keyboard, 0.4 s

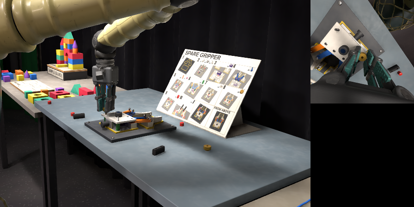R -173 326 1218, 0 100 0, -91 0 42, 19. Base. Camera 408, 1 25 97, 100 -2 0

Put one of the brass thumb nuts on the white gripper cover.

> f7 x19
